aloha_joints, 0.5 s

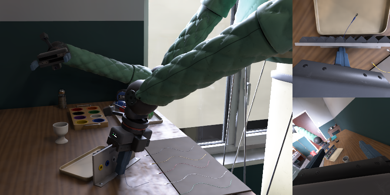R joints 22 23 2 88 101 -74 127, 859 -304 244, 38 92 -7, 89 -38 -23, 110. L joints 82 39 -117 98 -113 45 -2, 786 158 21, 23 -16 -96, -94 -31 -17, 0. Torso joints 813. Camera 1098 892 431, -45 -85 -26, -88 47 1
[1.439, 0.681, -2.045, 1.707, -1.971, 0.791, -0.042, 0.00, 0.392, 0.402, 0.039, 1.532, 1.761, -1.286, 2.209, 1.00, 0.813]

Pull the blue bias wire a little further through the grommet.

[1.425, 0.662, -2.021, 1.705, -2.017, 0.838, 0.126, 0.13, 0.391, 0.403, 0.039, 1.533, 1.761, -1.286, 2.209, 1.00, 0.813]
